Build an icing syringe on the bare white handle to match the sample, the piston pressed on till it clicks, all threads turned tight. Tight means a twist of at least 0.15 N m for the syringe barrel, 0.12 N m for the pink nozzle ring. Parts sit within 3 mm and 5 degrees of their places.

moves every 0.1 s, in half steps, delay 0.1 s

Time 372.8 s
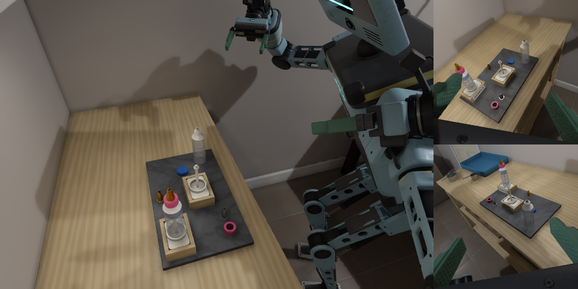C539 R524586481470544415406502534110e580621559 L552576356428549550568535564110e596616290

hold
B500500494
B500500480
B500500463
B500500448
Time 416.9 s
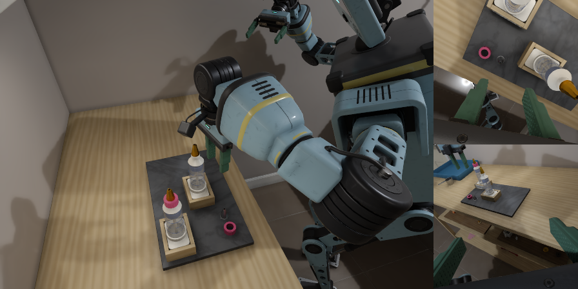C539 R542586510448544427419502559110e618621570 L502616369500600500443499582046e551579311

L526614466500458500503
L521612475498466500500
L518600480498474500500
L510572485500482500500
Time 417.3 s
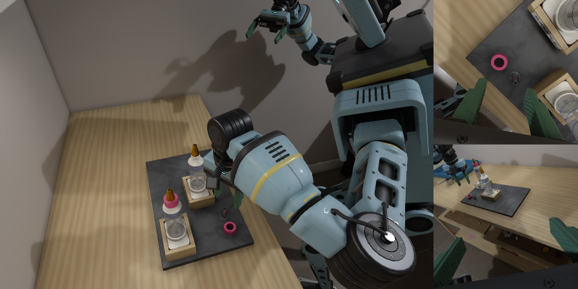C539 R542586510448544427419502559110e618621570 L508640361500600500419500559049e558601305

L507544491500490500500
L503520496500496500500
hold
hold
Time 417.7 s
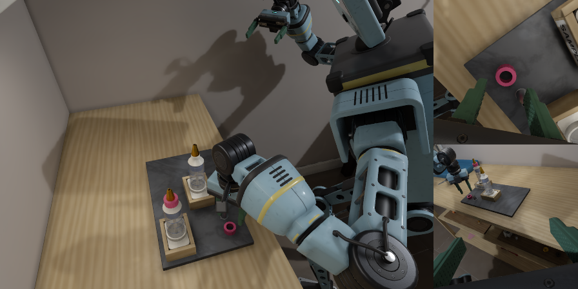C539 R542586510448544427419502559110e618621570 L510651359500600500414500551049e563609304

L498500500
hold
L500502500
L500518498
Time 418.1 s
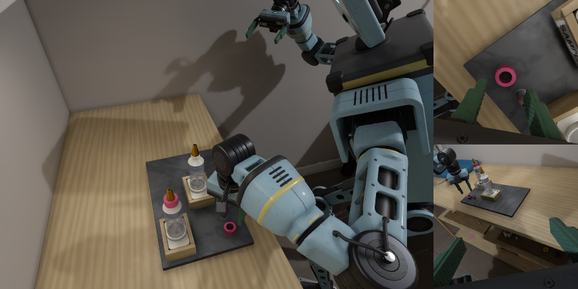C539 R542586510448544427419502559110e618621570 L510651359500600500414500551049e562609304

L498534496
L498546498
L498548498500500500496
L500538498
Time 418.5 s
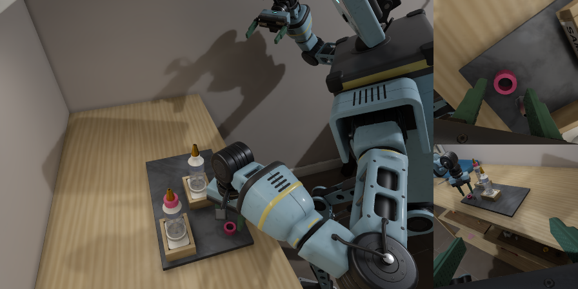C539 R542586510448544427419502559110e618621570 L509657358500600500414500551049e563610303

L500524500
L500512502
hold
hold
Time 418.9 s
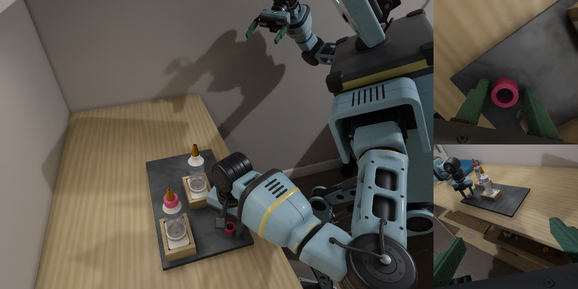C539 R542586510448544427419502559110e618621570 L509664358500600500414500551045e564611303

hold
L500500500500500500475
hold
hold
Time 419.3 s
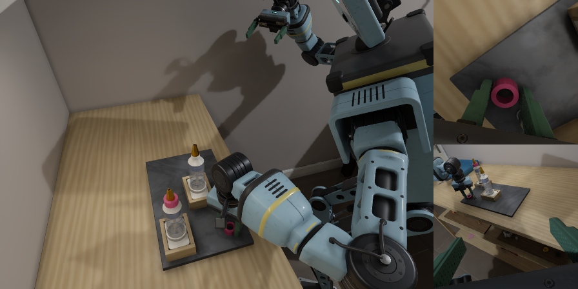C539 R542586510448544427419502559110e618621570 L509664358500600500414500551032e564611303

hold
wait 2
L498472500
L496440502500498500500
L493412511500496500500
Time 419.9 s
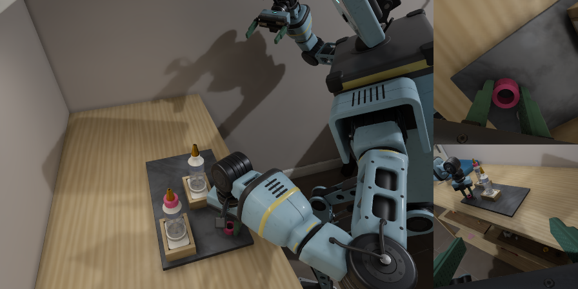C539 R542586510448544427419502559110e618621570 L509661358500600500414500551031e564611303

L490394515500494500500
L486384520500494498500
L485382522500494498500
L481382527500492500500
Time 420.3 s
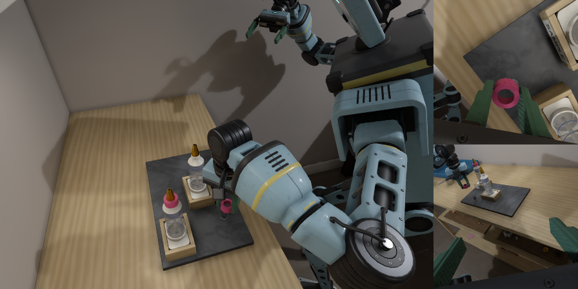C539 R542586510448544427419502559110e618621570 L507640361500600500412500548031e558600305

L480386531500492500500e471402528
L475398538500490500500
L469416544500488500500
L462446549500490500500
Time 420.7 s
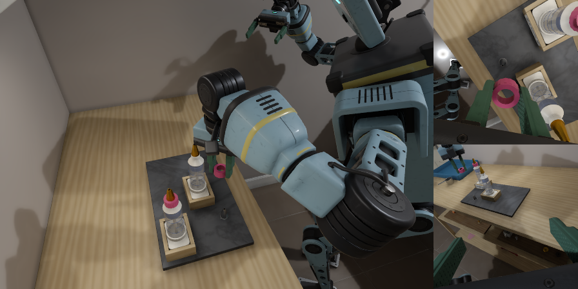C539 R542586510448544427419502559110e618621570 L502616368500600500409500542031e551578311

L459478556502490500500
L450500567502492500500
L445512576500492502500e452458569
L455516562500494502500
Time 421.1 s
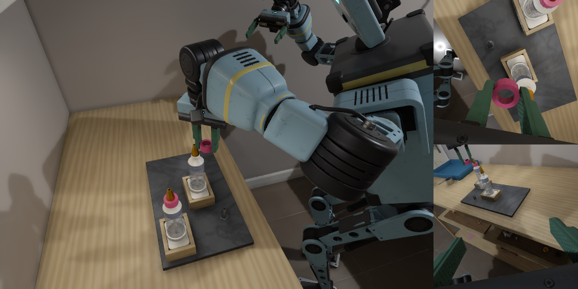C539 R542586510448544427419502559110e618620570 L492609383501600500406501535031e541560327

L471516540500496502500
L486508516
L497502504
L500500500
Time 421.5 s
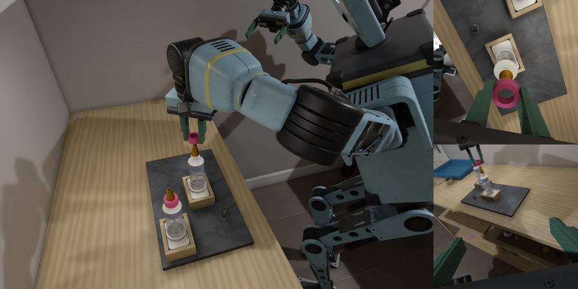C539 R542586510448544427419502559110e618621570 L486612390500600500405500533031e538558332

hold
L500504498
L500514500
L500524500
